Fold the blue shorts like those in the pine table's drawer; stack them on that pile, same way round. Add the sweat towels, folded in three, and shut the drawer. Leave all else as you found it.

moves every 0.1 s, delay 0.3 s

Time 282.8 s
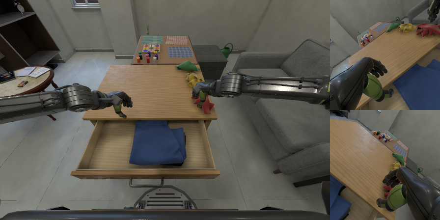C550 R537608355489599508483490598046t515516625i521577625m504577625r487578622l472580609e612540290 L460605342518598505481509402046t515484624i521423625m504423626r488422622l473421609e379547280 E500550

R488494486 L517494506501499503500
R492495490 L511495504501500502500
R495496494 L506497501
hold
hold
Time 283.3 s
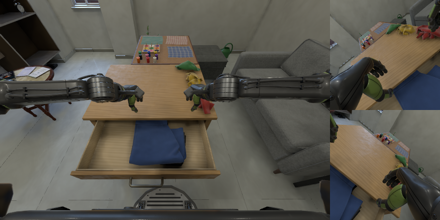C550 R529604346488599507483491598046t515516625i521577625m504577625r487578622l472580609e609538292 L470602346512599507482509402046t515484624i521423625m504423626r488422622l473421609e388544291 E500550

hold
hold
hold
L499499499
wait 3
B500502500
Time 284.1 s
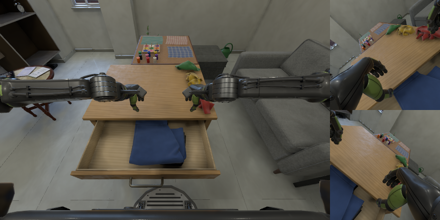C550 R529604346488599507483491598046t515516625i521577625m504577625r487578622l472580609e609538292 L471602346512599507482509402046t515484624i521423625m504423626r488422622l473421609e389544292 E500550

B500507500
B501514500
B501521500
B502528500
B502535501
B502542501
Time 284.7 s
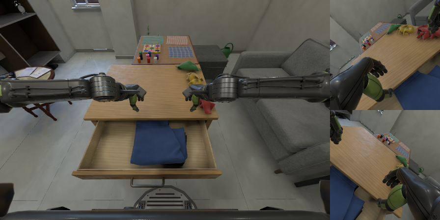C550 R528604346488599507483491598046t515516625i521577625m504577625r487578622l472580609e606538293 L470601346511599507482509402046t515484624i521423625m504423626r488422622l473421609e386544292 E500550

B502547500
B503552500
B503556501
B503561501
B504564500
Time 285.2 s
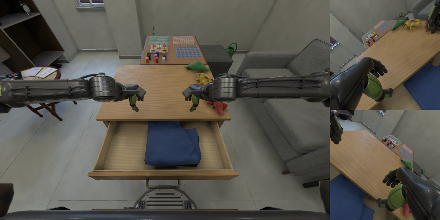C550 R528604346488599507483491598046t515516625i521577625m504577625r487578622l472580609e608538292 L470602346512599507482509402046t515484624i521423625m504423626r488422622l473421609e388544292 E500550

B504566500
B504567501
B503568501
B503567500
B504567500
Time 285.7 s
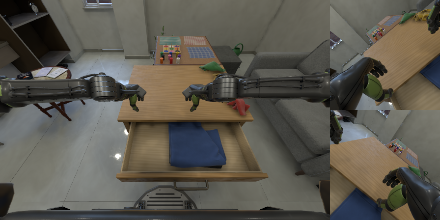C550 R529604346488599507483491598046t515516625i521577625m504577625r487578622l472580609e609538292 L471602346512599507482509402046t515484624i521423625m504423626r488422622l473421609e389544292 E500550

B504565501
B503562501
B503559501
B503555500
B503550500
